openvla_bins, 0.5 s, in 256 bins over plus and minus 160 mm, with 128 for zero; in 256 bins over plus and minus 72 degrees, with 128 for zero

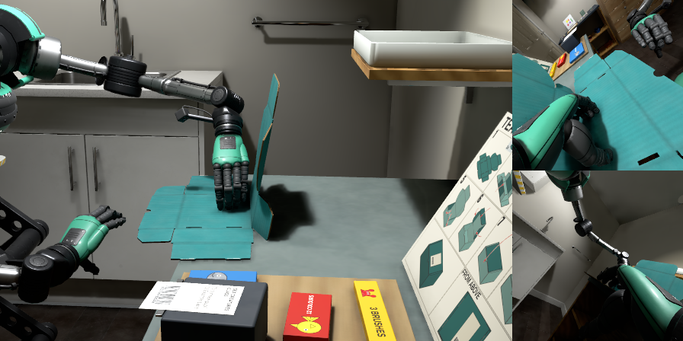R -308 146 1297, 27 33 90, 19 -94 29, 90, tips 15 -6 124, 21 100 125, 5 100 125, -13 100 121, -27 97 106. L -72 60 1414, 1 97 26, -6 -26 96, 69, tips 15 -4 124, 21 -89 125, 4 -88 125, -13 -90 121, -27 -91 109. Base. Camera 1245, 1 -97 -26

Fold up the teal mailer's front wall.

158 142 155 128 130 128 239 128 128 128 128 128 128 128 128 128 128 128 128 128 128 128 128 128 128 128 128 128 190 128 128 128 128 128 128 128 126 129 128 128 128 128 128 128 128 128 128
